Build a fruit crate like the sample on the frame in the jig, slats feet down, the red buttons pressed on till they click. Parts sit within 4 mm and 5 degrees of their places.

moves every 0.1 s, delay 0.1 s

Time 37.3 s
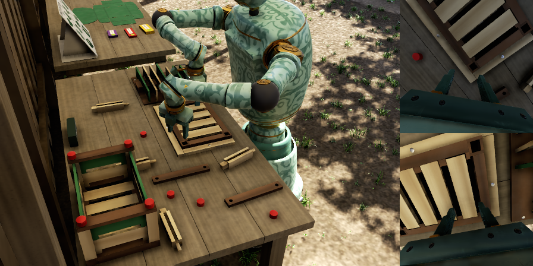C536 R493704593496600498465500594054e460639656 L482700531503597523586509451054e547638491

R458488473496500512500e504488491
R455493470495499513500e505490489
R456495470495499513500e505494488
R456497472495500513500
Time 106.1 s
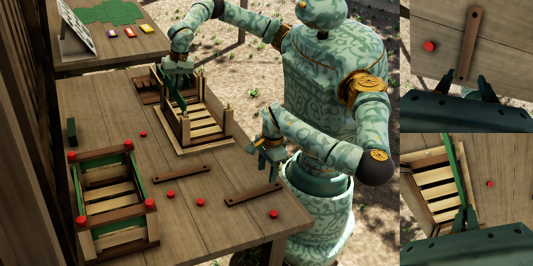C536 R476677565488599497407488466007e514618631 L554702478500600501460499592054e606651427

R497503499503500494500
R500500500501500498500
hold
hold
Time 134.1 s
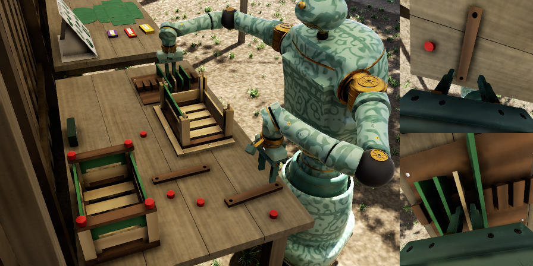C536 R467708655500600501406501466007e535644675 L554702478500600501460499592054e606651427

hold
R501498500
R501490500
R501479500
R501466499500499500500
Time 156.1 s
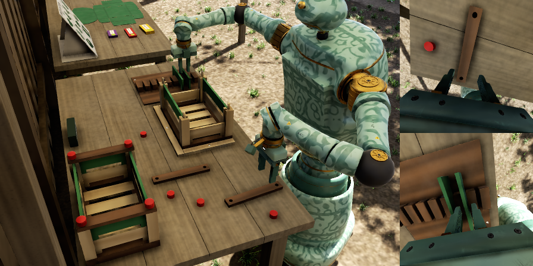C536 R483705659500600501594499534024e550642685 L554702478500600501460499592054e606651427

R501508500
hold
hold
hold
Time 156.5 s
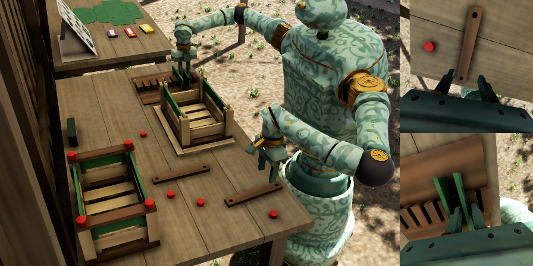C536 R483708659500600501594499534024e549643685 L554702478500600501460499592054e606651427

R500499500500500500476
hold
hold
hold
R501495500
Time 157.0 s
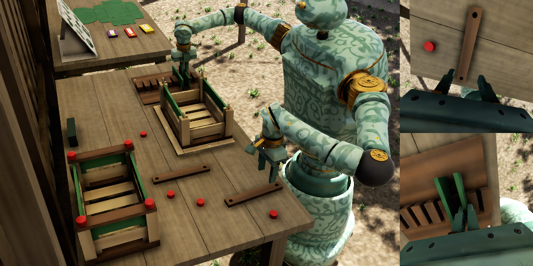C536 R483708659500600501594499534007e549643685 L554702478500600501460499592054e606651427

R501486500
R501474499500501500500
R501464496500505500500
R501463492500509501500
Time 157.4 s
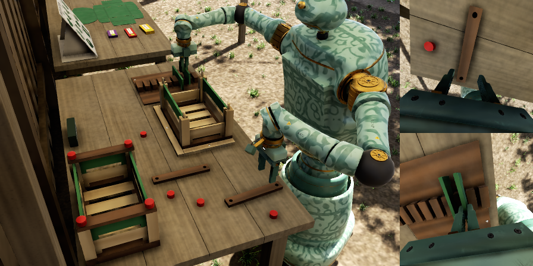C536 R483700659500600501595500533007e550642685 L554702478500600501460499592054e606651427

R500469488499514502500
R500474485499517502500
R501478483500518502500
R501480480500518502500
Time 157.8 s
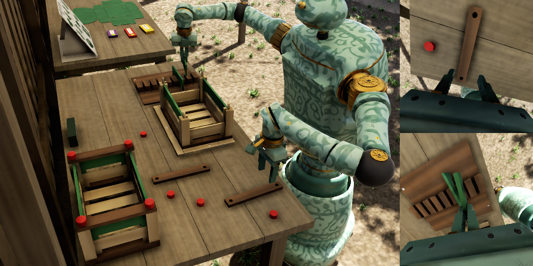C536 R483687654497600500599503511007e549640685 L554702478500600501460499592054e606651427

R500482479499518502500
R500483478500518502500e492490493
R501484478500518502500e492489493
R501484478500518502500e492489493
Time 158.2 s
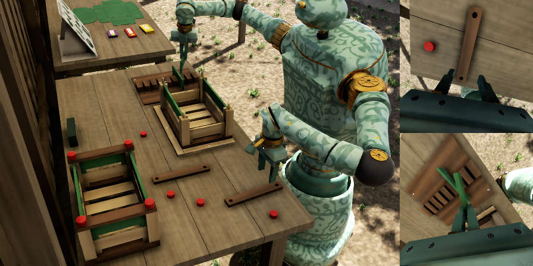C536 R482679644494600502598506484007e546637683 L554702478500600501460499592054e606651427

R501485477500518502500e490490492
R500486477500518502500e490489491
R501487477501518502500
R501487476501518502500
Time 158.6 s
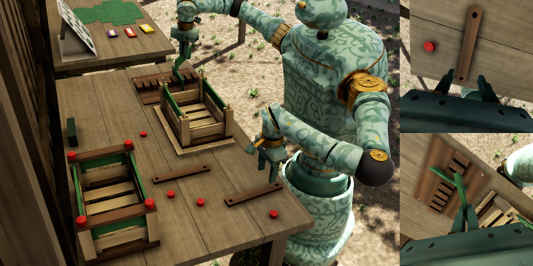C536 R482674636492600504592509461007e542632679 L554703478500600501460499592054e606651427

R501488476501518502500
R501489476501518502500
R501489476501518502500
R501489476501518502500
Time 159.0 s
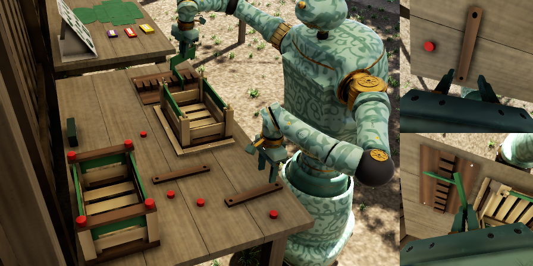C536 R483668624490599509575514435007e536627673 L554702478500600501460499592054e606651427

R501490475502518502500
R502491475502518501500
R502492475501518501500
R501494474501518501500
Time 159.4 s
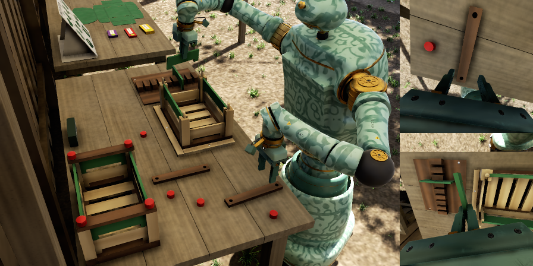C536 R483664613490599514554517418007e529622665 L554703478500600501460499592054e606651427

R502497472502517501500
R502503476502513501500
R501510485501507501500
R500512494
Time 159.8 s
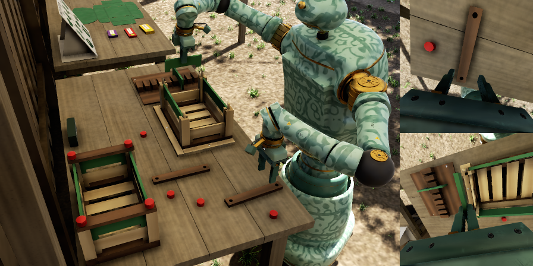C536 R483664602492598519534520408007e523620655 L554703478500600501460499592054e606651427

R500510498
R501506500500500500500
R501502500
hold
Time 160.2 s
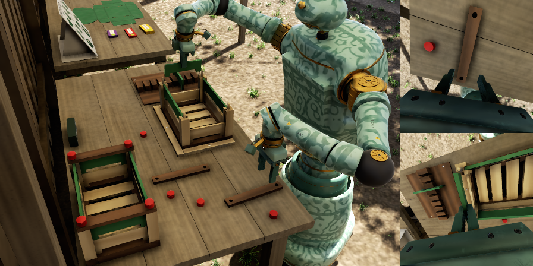C536 R483668601492598519533520408007e522622654 L554702478500600501460499592054e606651427

hold
R501505500501500498500
R501510500501501496500
R501513500
R501511501500500499500
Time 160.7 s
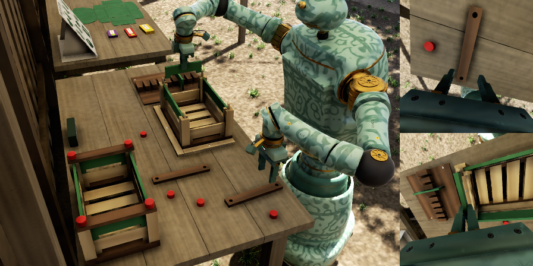C536 R483670601494598520534520408007e521623653 L554702478500600501460499592054e606651427

R502508501
R501505500
R498503499
R497502499500500501500
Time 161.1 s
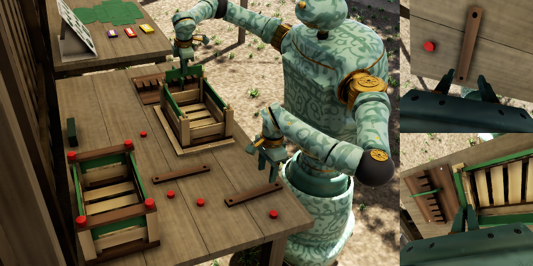C536 R484674601496598520534520408007e520625653 L554702478500600501460499592054e606651427

R499502499499500502500
R501502500499500503500
R503502498499500503500
R503501496499500501500
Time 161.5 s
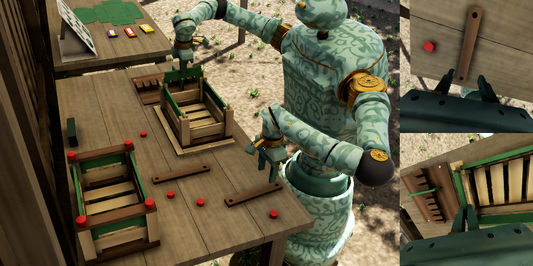C536 R483676601494598519533520408007e520626654 L554702478500600501460499592054e606651427

R502502499495500499500
R501503503491500497500
R500504507488500496500
R499504507488501496500
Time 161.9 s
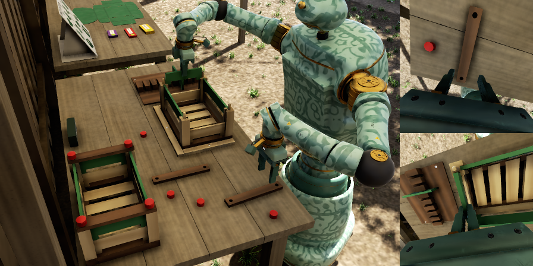C536 R484677600494599514533516407007e522628657 L554703478500600501460499592054e606651427

R499503504492501497500
R500501502497500499500
R500499500
hold
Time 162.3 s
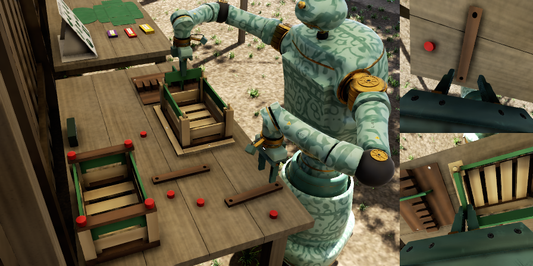C536 R483679602499600500533501406007e524632662 L554702478500600501460499592054e606651427

R501501500
R501508500
R501515500
R500520500
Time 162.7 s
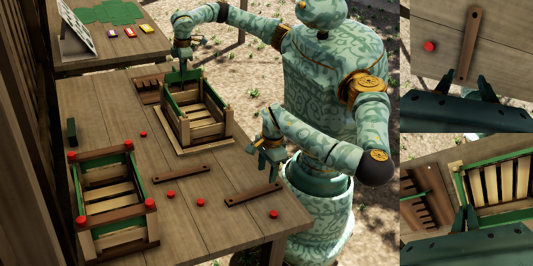C536 R483680602499600501533501406007e524633662 L554702478500600501460499592054e606651427

R500521501
R501516501
R501510500500500500517
hold
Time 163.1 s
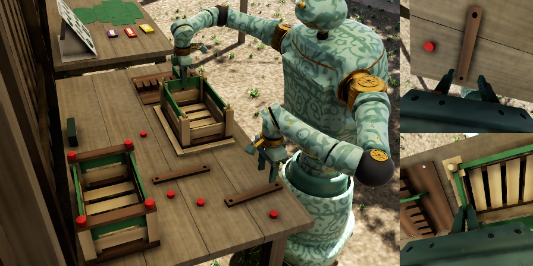C536 R483688602499600501533501406007e524636662 L554703478500600501460499592054e606651427

R500501500
hold
R500498500
R501489500
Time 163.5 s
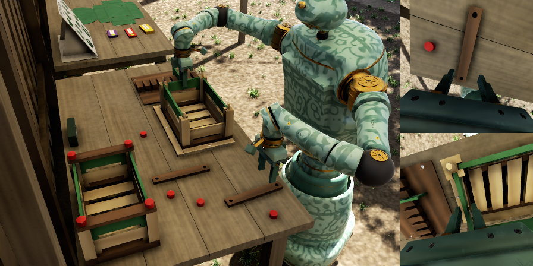C536 R483690602499600501534501406024e524637662 L554702478500600501460499592054e606651427

R501479501500499500500
R501472505500495500500
R500472510500491500500
R499481516500486500500
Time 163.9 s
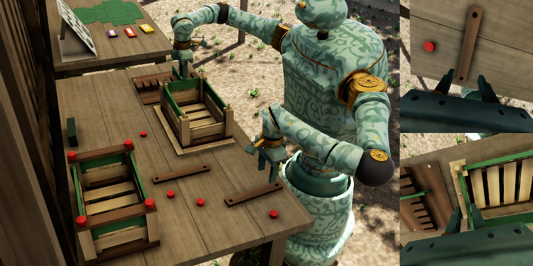C536 R483682603499600501536501407024e524634662 L554702478500600501460499592054e606651427

R498491519500483500500
R498496520500481500500
R498499521500480500500
R498500521500480500500
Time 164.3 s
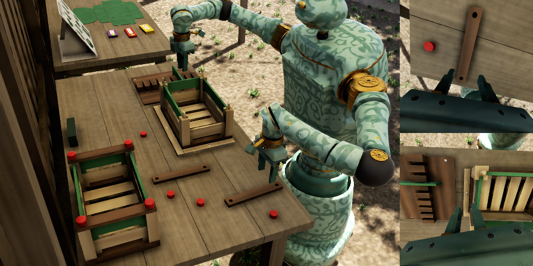C536 R482677612499600500561501421024e528631666 L554703478500600501460499592054e606651427

R498502521500481500500
R498503521500481500500
R498503520500480500500
R498503520501480500500
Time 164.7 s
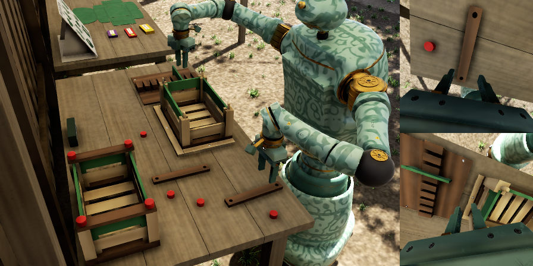C536 R481678621500600500581500442024e532632671 L554702478500600501460499592054e606651427

R498504520501481500500
R498505521500481500500
R498505520500480500500
R498506520500480500500
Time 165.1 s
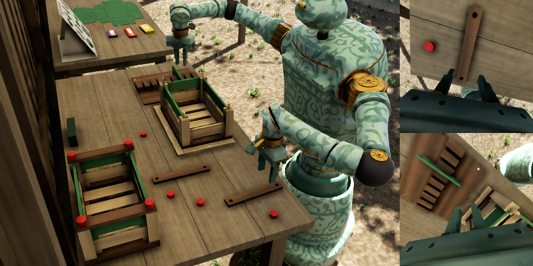C536 R480680629500600500593500464024e535633675 L554703478500600501460499592054e606651427

R498506520500481500500
R498507520500481500500
R498508520501480500500
R498509518501481501500
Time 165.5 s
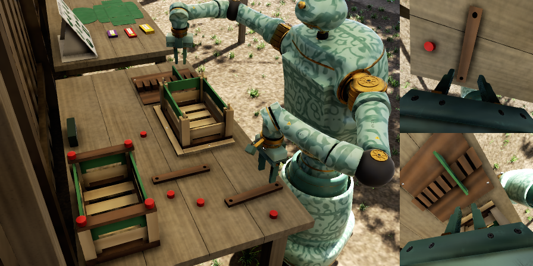C536 R479682637500600500600500493024e539635678 L554702478500600501460499592054e606651427

R498510518500481501500
R498514518500481500500
R498517516500482500500
R498520511501488500500
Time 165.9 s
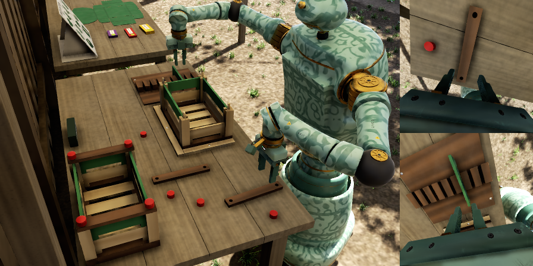C536 R478689646500600501597500526024e542637680 L554702478500600501460499592054e606651427

R500520505501494500500
R501515501
R500509500
R500504500
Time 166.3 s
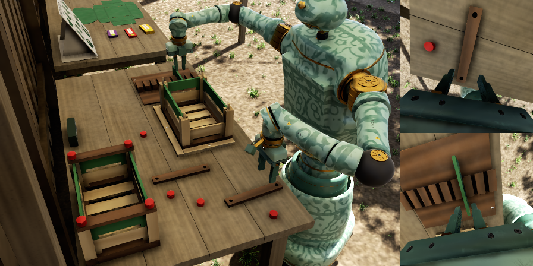C536 R478696648500600502594499534024e542639681 L554702478500600501460499592054e606651427

hold
hold
hold
R497501509
R494503518
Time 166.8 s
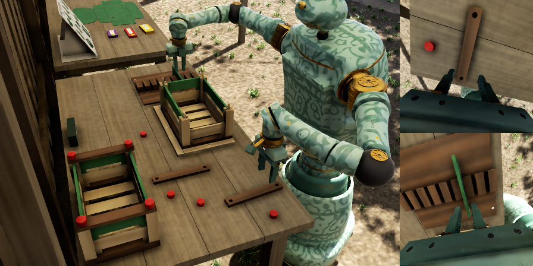C536 R478697649500600502594499534024e542640681 L554702478500600501460499592054e606651427

R493511520
R494518516
R496520509e500501500
R499518503
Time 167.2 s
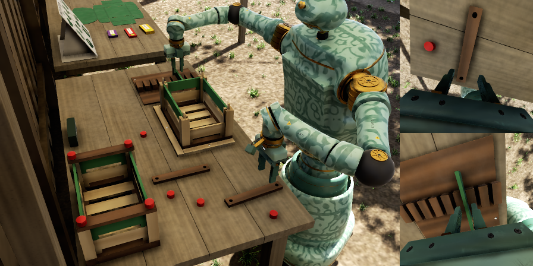C536 R475703656501600501594499534024e542641681 L554702478500600501460499592054e606651427

R500513501
R501508500
R501503500
hold
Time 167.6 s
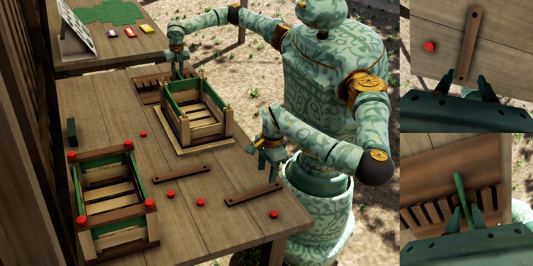C536 R475708657500600502594499534024e542641680 L554702478500600501460499592054e606651427

hold
R500500500500499501476
hold
R500499500500500500500
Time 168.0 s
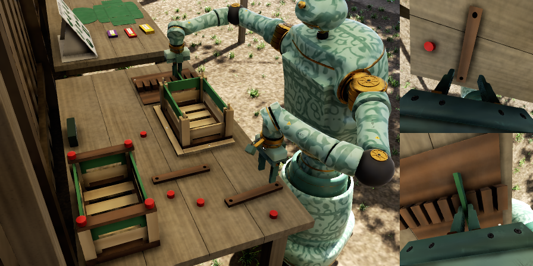C536 R475708657500600502594500535007e542641681 L554702478500600501460499592054e606651427

hold
R501497500
R501489500
R500477500
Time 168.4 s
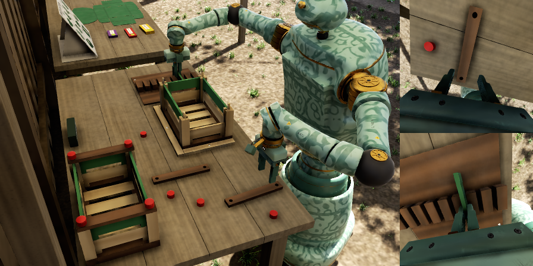C536 R475707657500600502594500535007e542641681 L554702478500600501460499592054e606651427

R497463499500498500500
R493454497499496500500
R490451488499491501500
R489453477500486502500
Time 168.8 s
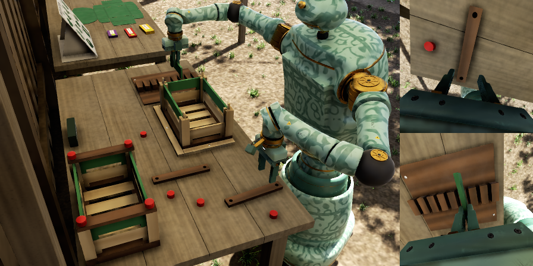C536 R473691656499600500592500539007e542638680 L554702478500600501460499592054e606651427

R494460466500482502500e487480486 Le500501500
R500467458499481502500e489481487
R506472453498481502500
R509477451498481502500
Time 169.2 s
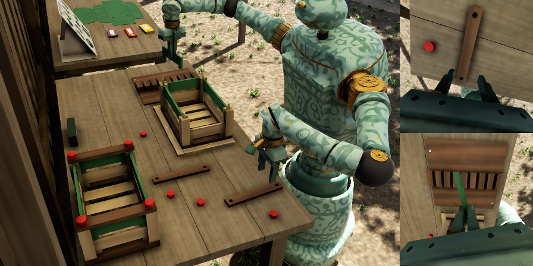C536 R470674640496600499579503562007e536631675 L554703478500600501460499592054e606651427

R512481450498481501500
R514483449498480501500
R516485449498481501500
R517486449497481501500
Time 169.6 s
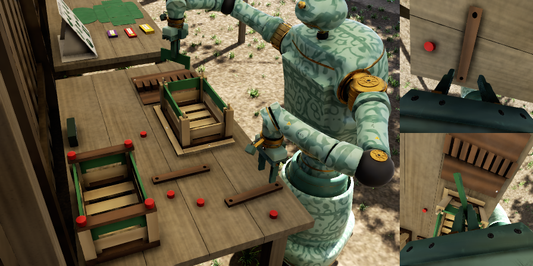C536 R475666618495600496557507582007e532625669 L554702478500600501460499592054e606651427

R518488449497481501500
R519489449497480501500
R519490449497481500500
R520491448497481500500
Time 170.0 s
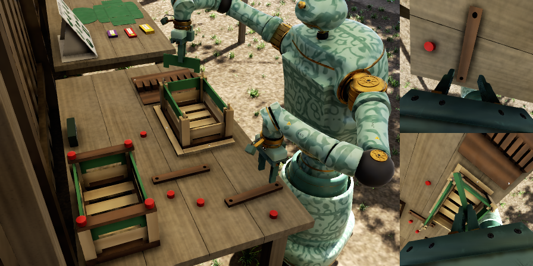C536 R482662598495600491535510593007e526621660 L554702478500600501460499592054e606651427

R520493449497481501500
R521494449497480501500
R522495449497480500500
R522497448497481499500
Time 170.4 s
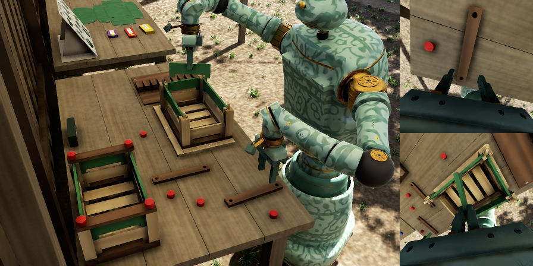C536 R492658573498599487502513599007e520618648 L554702478500600501460499592054e606651427

R522499448497481499500
R522502449497482500500
R521508452497485500500
R518514458497489499500
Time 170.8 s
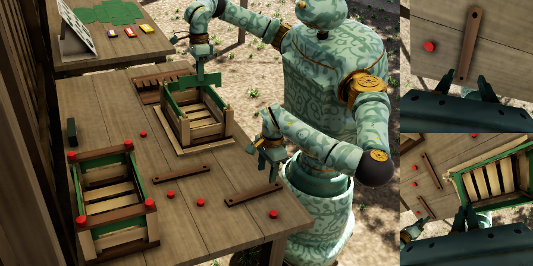C536 R501659550503599484475516595007e515616631 L554702478500600501460499592054e606651427

R511519472498493499500
R504520487499497500500
R501515496
R500509500
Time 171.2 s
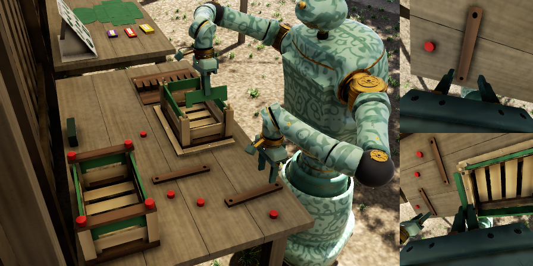C536 R505666540506598483467518592007e512620621 L554703478500600501460499592054e606651427

hold
R500501501
hold
hold
R501506500499500502500
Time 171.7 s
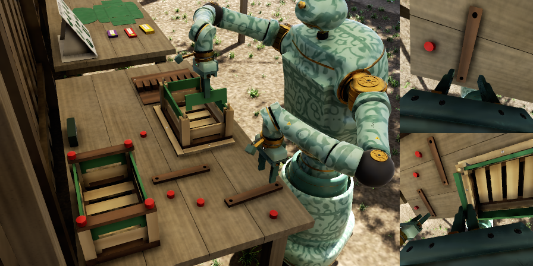C536 R505668540505598482467519592007e512621621 L554702478500600501460499592054e606651427

R501511500499500504500
R500512501e499504503
R499512501499500501500e499504502
R500509500
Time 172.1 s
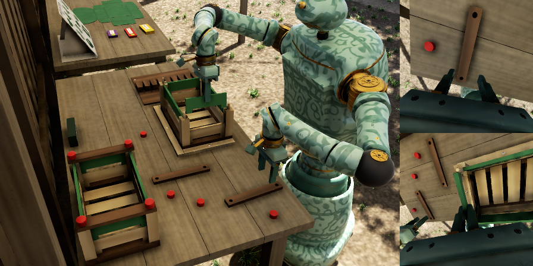C536 R505673540502598481466518592007e511623622 L554703478500600501460499592054e606652427

R501505500
R503502501
R504501501501500499500
R502502501501500498500
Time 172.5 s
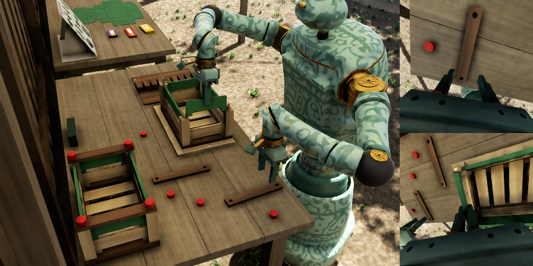C536 R506675540502598481466519592007e511624623 L554702478500600501460499592054e606651427

R500503501501500497500
R498502503
R498501504501500500500
R499502502505501502500
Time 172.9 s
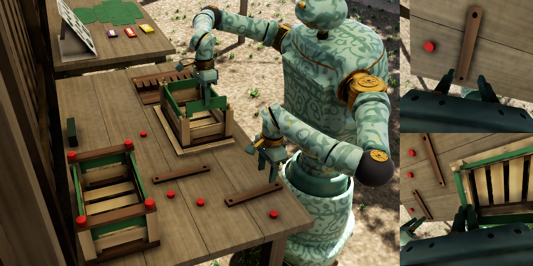C536 R505676541505598482466519592007e511625622 L554703478500600501460499592054e606651427

R500503497509501503500
R501504494512500504500
R503505494512500504500
R502502496507500503500
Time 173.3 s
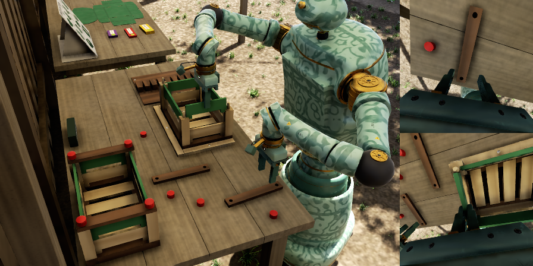C536 R505678539500600496466504594007e512622615 L554703478500600501460499592054e606651427

R501500499
hold
R501500500500500500500
hold
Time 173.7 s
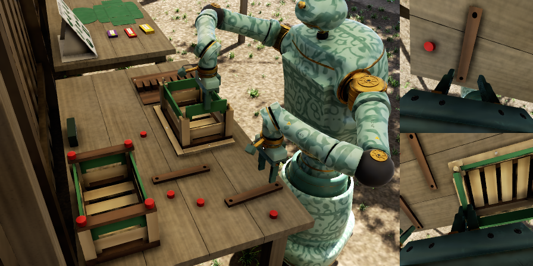C536 R505679539499600500466500594007e512620611 L554702478500600501460499592054e606651427

R501499500
R500500501 L501499500
R500507501 L502495499
R501516500 L504492497
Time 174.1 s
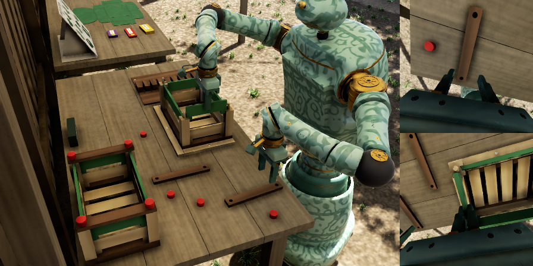C536 R506679539499600500466499594007e512620611 L554702478500600501460499592054e606651427

R501521500 L504498496
R501520500 L503507497500499500500
R500516500 L502512499
R500510500500500500517 L501511500
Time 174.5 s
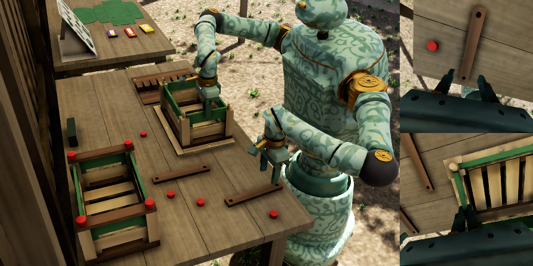C536 R506687539499600500466499594007e511625610 L555702477500600501460499592054e608651427

R501505501 L501508500
L500505500
hold
R500498500
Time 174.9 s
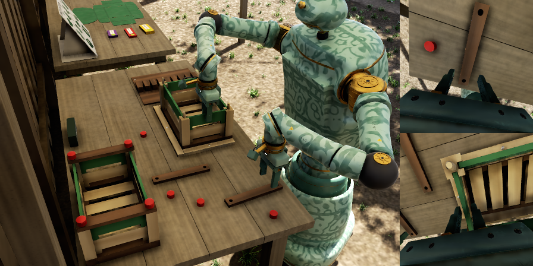C536 R506690539499600500466499594024e511626610 L555706476500600501460499591054e609653427

R500490500
R501480500500500500530
R501469498500500501500
R500463493499500502500
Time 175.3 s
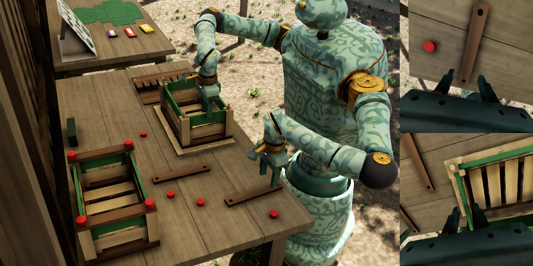C536 R506684539499600500466499594048e511624611 L555706476500600501460499591054e609653427

R500470481498500504500
R500484470498500505500
R499503460498500506500
R498517455497500508500
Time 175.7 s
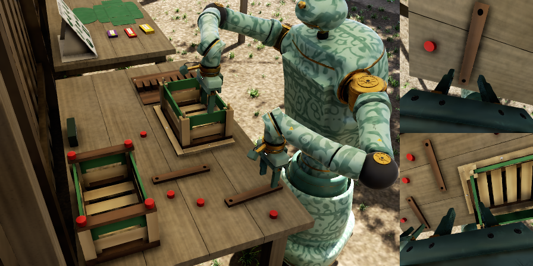C536 R505674529492600498467500594054e514617604 L555706476500600501460499591054e609653427

R497526456497500508500
R496531458497500508500
R494536463496500509500
R492540468496500509500
